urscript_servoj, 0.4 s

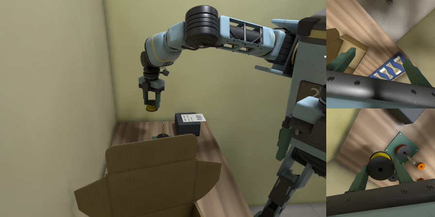R joints 120 12 117 93 -107 -60 -114, 339 -620 180, 0 -1 -100, -32 95 -1, 55. L joints 109 21 -81 99 97 -100 80, 429 51 337, 0 1 -100, 0 100 1, 110. Torso joints 492. Camera 813 119 602, -53 -72 -45, -81 59 1
servoj([2.0993, 0.2048, 2.0392, 1.6146, -1.8687, -1.0447, -1.9979]) # right
rq_move(127) # right
servoj([1.9013, 0.3594, -1.4135, 1.7340, 1.6861, -1.7522, 1.3928]) # left
rq_move(0) # left
set_torso([0.492])

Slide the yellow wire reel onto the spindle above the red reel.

servoj([2.1860, 0.0180, 2.1029, 1.8528, -1.8335, -0.9710, -2.1930]) # right
rq_move(150) # right
servoj([1.9069, 0.3594, -1.4103, 1.7373, 1.6878, -1.7552, 1.3966]) # left
set_torso([0.491])
